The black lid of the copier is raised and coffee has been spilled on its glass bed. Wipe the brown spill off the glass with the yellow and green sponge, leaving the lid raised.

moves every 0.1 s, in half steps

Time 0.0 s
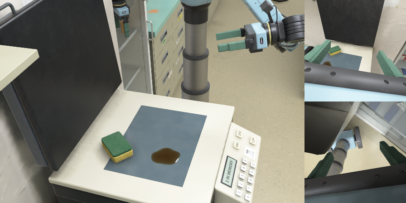C537 R454689642501600501456499590110e480660706 L542626485402517507511520597110e611655544

hold
L487506495502498498500
L467514487503496494500
L441524475505490489500
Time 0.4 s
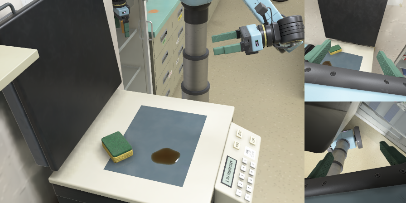C537 R454689642500600501456499590110e480660706 L537628483402520505509518598110e611655542

L420534465507484485500
L408540460508480479500
L404542459510478477500
L406542459512476475500
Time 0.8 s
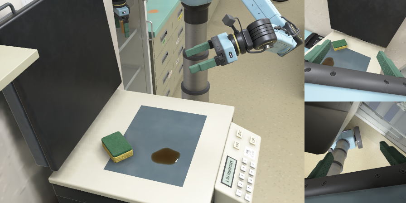C537 R454689642500600501456499590110e480660706 L520635475405532495498512599110e609653533

L408542458514474473500
L410542458514474473500
L412542460512474473500
L422536465510478477500
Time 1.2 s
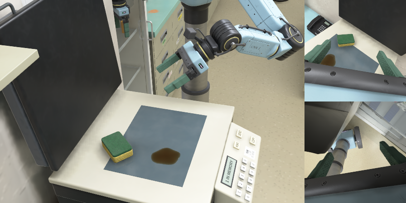C537 R454689642500600501456499590110e480660706 L500644466416551482482504598110e603647515

L437530470508480481500e439492443
L445526473508482483500e407536476
L441528473508482481500e367566500
L425540471510480479500e336564509
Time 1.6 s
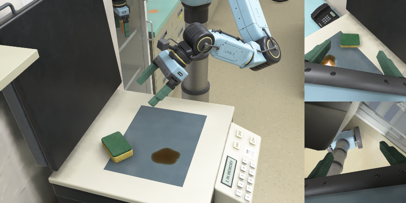C537 R455689642500600501456499590110e480660706 L487651460427563475468501595110e583652509

L415552468512478477500e336540511
L419562467510480477500e358518511
L431570468508480477500e381508517
L445578473506482481500e394508530
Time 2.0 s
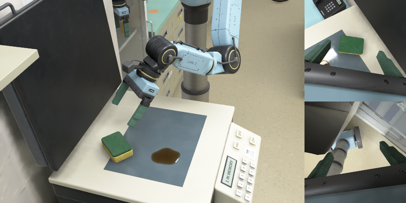C537 R454689642500600501456499590110e480660706 L469666452445578470452500588110e552658511

L458574478505488486500e411508538
L475558486503494494500e441506534
L487540491e468506525
Le487504513
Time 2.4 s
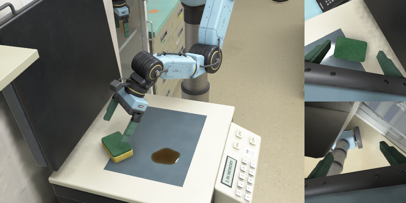C537 R454689642500600501456499590110e480660706 L464677449449581470449499586110e537659518

hold
L500500500
hold
hold
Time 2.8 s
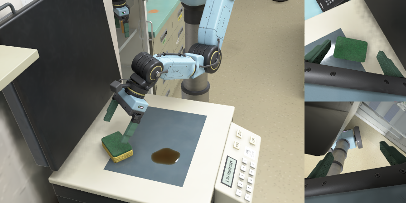C537 R454689642501600501456499590110e480660706 L464677449449581470448500586110e537659519

L506516495e495504511
L507534491500498498500e486508521
L499550490e475506528
L489554491500498500500e476502522
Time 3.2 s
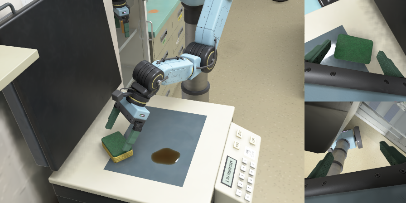C537 R454689642501600501456499590110e480660706 L464686447450581470448500585110e534660522

L489546493
L493532495
L496514496
L498504500
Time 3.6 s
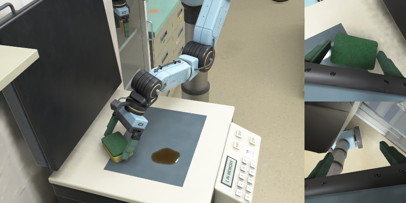C537 R454689642501600501456499590110e480660706 L462691446450581469447500585110e532660524

hold
L500500500500500500460
hold
hold
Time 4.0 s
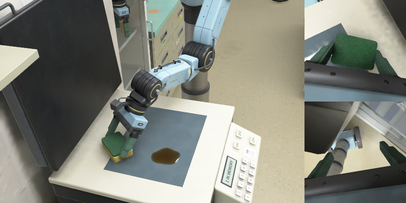C537 R454689642501600501456499590110e480660706 L462691446450581469447500585091e532660524

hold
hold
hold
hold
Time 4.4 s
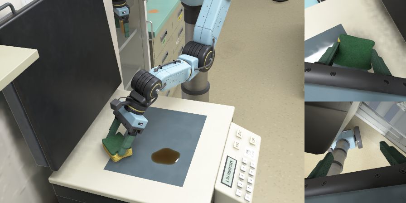C537 R454689642501600501456499590110e480660706 L462691446450581469447500585072e532660524

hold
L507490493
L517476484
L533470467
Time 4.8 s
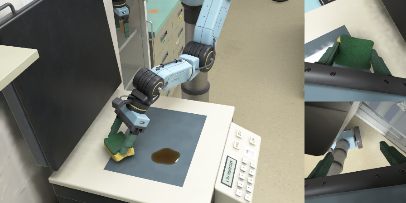C537 R454689642501600501456499590110e480660706 L465688444450581469447500585073e532660522

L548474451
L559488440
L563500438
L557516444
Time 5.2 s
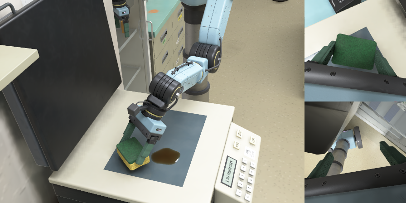C537 R454689642501600501456499590110e480660706 L477686431450581469447500585089e537657515

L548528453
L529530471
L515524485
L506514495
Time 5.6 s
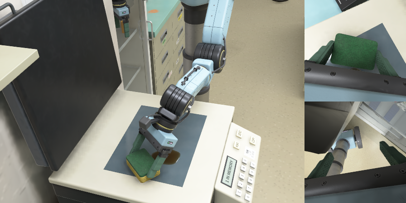C537 R454689642501600501456499590110e480660706 L483691426450581469447500585094e540655511

hold
L502502500
hold
L502506502
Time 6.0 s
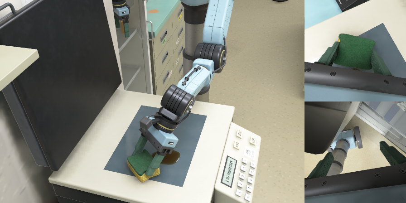C537 R454689642501600501456499590110e480660706 L483691426449580469447500585072e540655511

L517508508
L534512519
L553512527e545530526
L563510532e553534529
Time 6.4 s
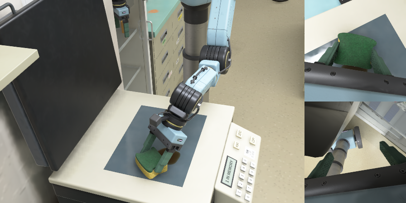C537 R454689642501600501456500590110e480660706 L491692430449580468447500585072e546659515

L569508534
L567508534
L567508534
L566508536
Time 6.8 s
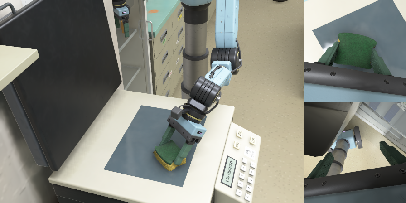C537 R454689642501600501456499590110e480660706 L505692436449580468447500585072e556665522

L559508535
L546508536
L517508537
L489508533
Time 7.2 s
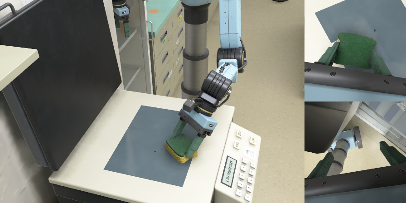C537 R454689642500600501456499590110e480660706 L512692443449580468447501585072e562669529

L465508517
L447506497e473492486
L436506482e463486473
L433506472e457482468
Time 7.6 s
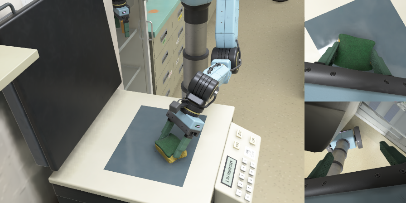C537 R454689642500600501456500590110e480660706 L503692443450581468447501585072e557668527

L431506468e453478466
L433504470e453476466
L441504475
L456504480
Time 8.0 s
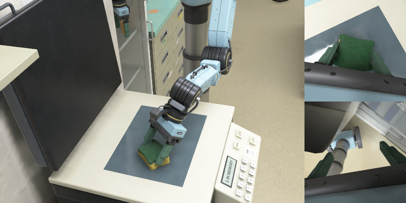C537 R454689642501600501456499590110e480660706 L489692436450581469447500585072e547663520

L475504488
hold
L496506500
hold
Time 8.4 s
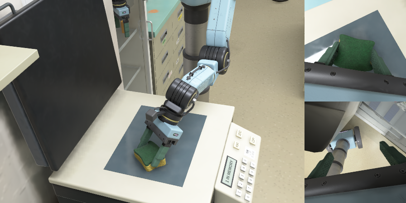C537 R454689642500600501456499590110e480660706 L487692435450581469447500585072e545662519

L496504502
L490490505
L481476508
L461466516
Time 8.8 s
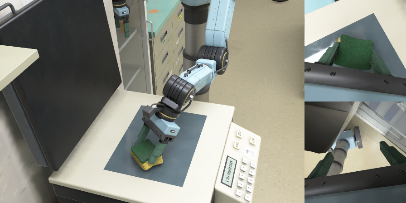C537 R454689642501600501456499590110e480660706 L484689436450581469447500585071e544661519

L446466525
L431478533
L423496537
L429514533
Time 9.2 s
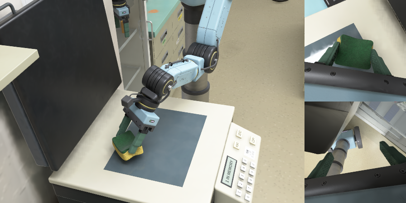C537 R454689642501600501456499590110e480660706 L469686443450581469447500585071e535660521

L444528525
L465530517e491502509
L483524510
L494516505
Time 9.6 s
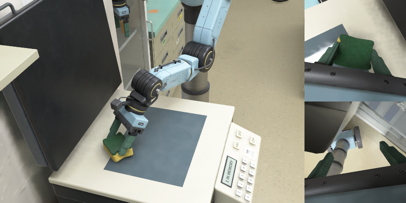C537 R454689642501600501456499590110e480660706 L463691446450581469447500585072e532660523

L496508504500500500500
L498506502
hold
L500504500500500500538
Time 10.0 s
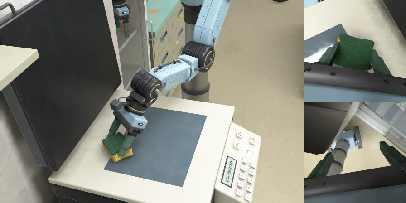C537 R454689642500600501456499590110e480660706 L462691446450581468447500585072e532660524

hold
hold
hold
hold
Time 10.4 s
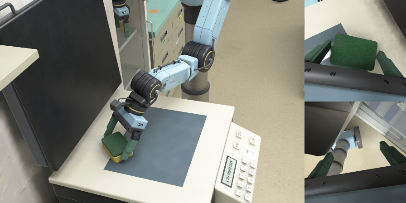C537 R454689642501600501456499590110e480660706 L462692446450581468447500585110e532660524

hold
L502496500
L506480503
L513462509
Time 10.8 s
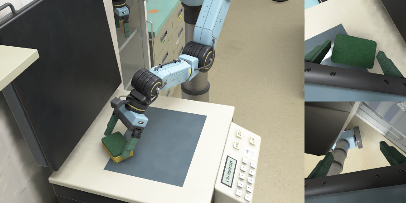C537 R454689642501600501456499590110e480660706 L463689447450581468447500585110e532661524

L523442514e489502515
L532428519e488502517
L538424523e501506510
L545430526e510508503
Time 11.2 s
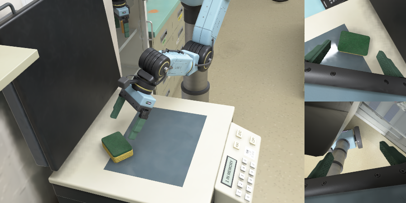C537 R454689642501600501456499590110e480660706 L470674451450581468447501585110e532662527

L547432528502500500500e512506501
L547436528
L538452523
L526466516
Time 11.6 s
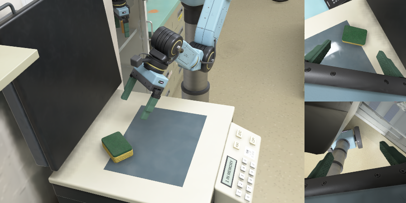C537 R454689642501600501456499590110e480660706 L479662457450581469447500585110e534663527

L513482507
hold
L500500500
hold
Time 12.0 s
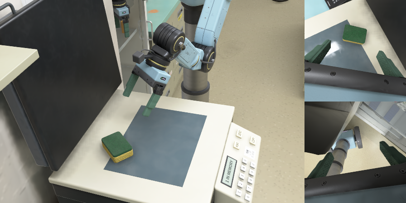C537 R454689642501600501456499590110e480660706 L480660457450581469447500585110e534663527

L502498498
L515494485
L529488469
L544482454
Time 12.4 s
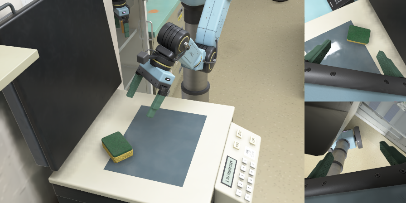C537 R454689642501600501456499590110e480660706 L485658453450581469447500585110e535662524

L555476445e524482454
L559474440e527478449
L557474442e524476452
L544480454
